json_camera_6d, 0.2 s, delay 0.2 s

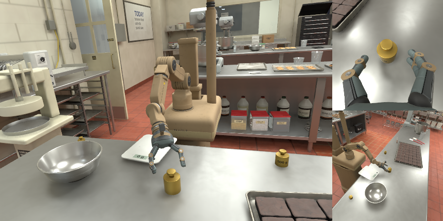R 8 178 705, 21 79 -58, -98 14 -17, 81, tips 0 -48 122, 10 47 123, -10 47 123. Camera 464, -8 -94 -33
{"arm": {"position": [0.008, 0.178, 0.705], "rotation": [0.056, -0.601, -0.797, -0.975, 0.138, -0.173], "gripper": 0.081, "thumb": [0.000, -0.048, 0.122], "index": [0.010, 0.047, 0.123], "middle": [-0.010, 0.047, 0.123]}}

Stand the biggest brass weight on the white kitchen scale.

{"arm": {"position": [0.013, 0.202, 0.695], "rotation": [0.054, -0.603, -0.796, -0.973, 0.148, -0.179], "gripper": 0.067, "thumb": [0.000, -0.038, 0.122], "index": [0.010, 0.038, 0.123], "middle": [-0.010, 0.038, 0.123]}}
